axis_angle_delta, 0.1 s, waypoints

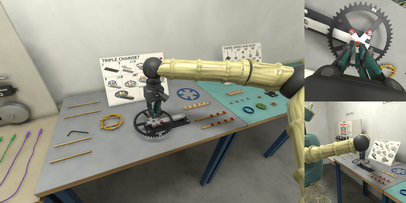R 641 26 948, 1 -2 -100, -46 89 -2, 14. Base. Camera 137 5 1383, 81 5 -59, 6 -100 0

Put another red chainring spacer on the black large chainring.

position: -1.5 4.9 -0.4; rotation: 0.46 0.04 0.89 1.1; gripper: 1.0
base: 0.0 0.0 0.0
